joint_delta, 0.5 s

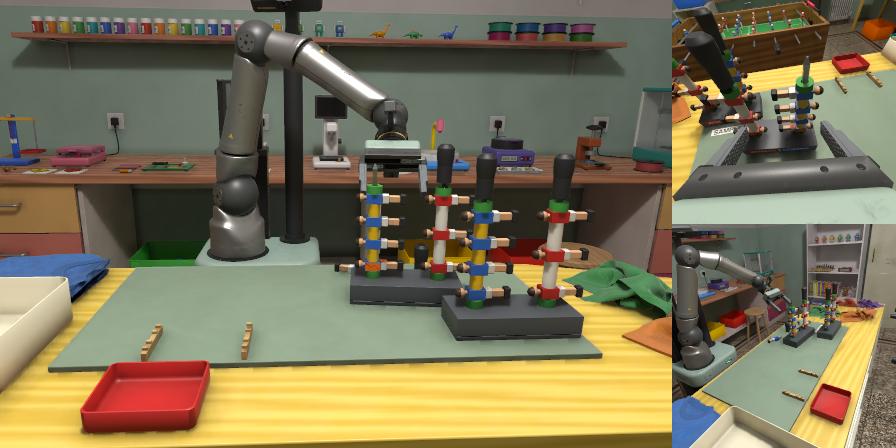R joints -38 9 27 114 -70 60 -70, 411 351 196, 81 -8 -58, -10 -99 0, 103. Torso joints 321. Base. Camera 1364 187 393, -96 6 -27, 6 100 1

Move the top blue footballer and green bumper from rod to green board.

R556492462482497432434500 B500500500
